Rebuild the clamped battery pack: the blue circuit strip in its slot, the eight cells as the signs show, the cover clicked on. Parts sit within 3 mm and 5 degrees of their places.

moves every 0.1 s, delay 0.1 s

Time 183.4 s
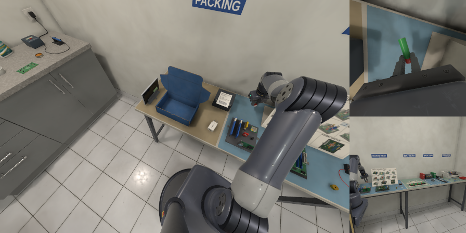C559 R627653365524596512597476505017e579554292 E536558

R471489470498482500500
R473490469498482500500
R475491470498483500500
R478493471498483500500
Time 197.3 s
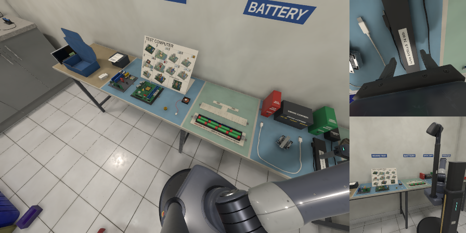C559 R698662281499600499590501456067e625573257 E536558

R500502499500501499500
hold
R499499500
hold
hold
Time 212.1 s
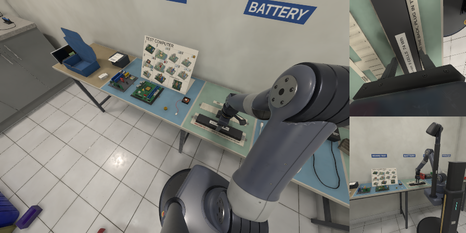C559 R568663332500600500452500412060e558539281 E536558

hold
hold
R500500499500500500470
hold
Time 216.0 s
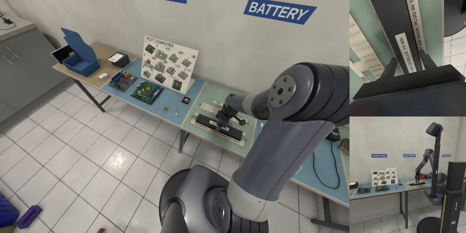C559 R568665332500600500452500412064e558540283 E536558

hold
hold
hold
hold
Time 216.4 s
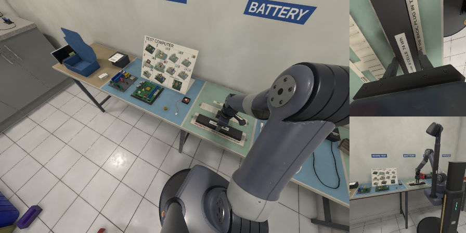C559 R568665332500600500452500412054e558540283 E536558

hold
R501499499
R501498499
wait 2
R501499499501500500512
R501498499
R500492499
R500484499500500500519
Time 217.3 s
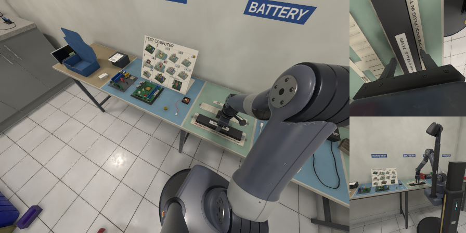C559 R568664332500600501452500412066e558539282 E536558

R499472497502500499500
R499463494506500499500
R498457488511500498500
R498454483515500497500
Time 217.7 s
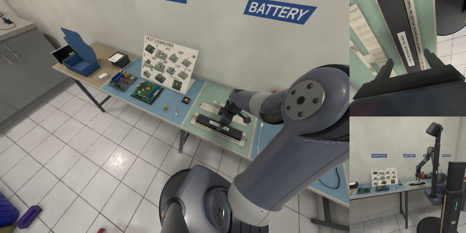C559 R567649330502600510452509413085e555531267 E536558

R497454480517500496500
R497457482517500497500
R497468486513500498500
R499479491508500498500
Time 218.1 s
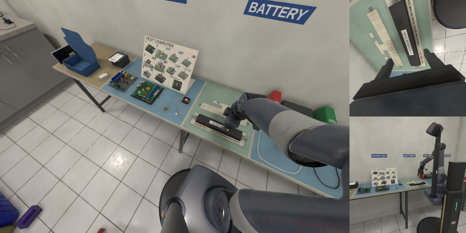C558 R566632323506594533453532417085e550525240 E536558

R500491496
R500497499501500500500
hold
hold
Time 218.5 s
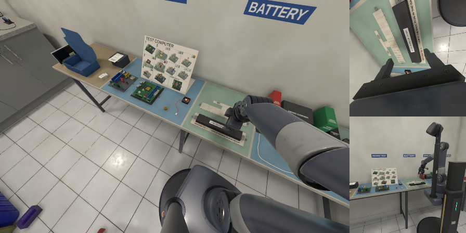C559 R566629322507593536454535419085e549524235 E536558

hold
hold
hold
hold
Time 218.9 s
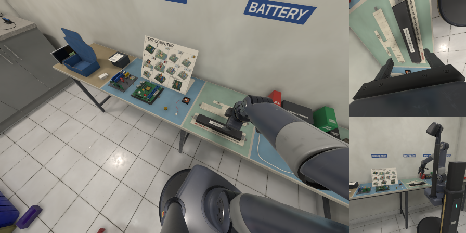C559 R566630322507593536454535419085e549524236 E536558

hold
hold
hold
hold
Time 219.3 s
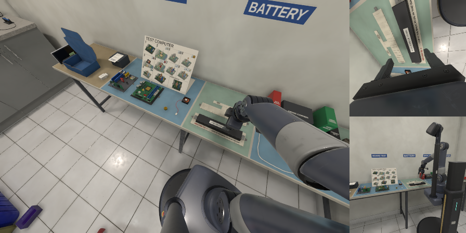C559 R566630322507593536454535419085e549524236 E536558

done
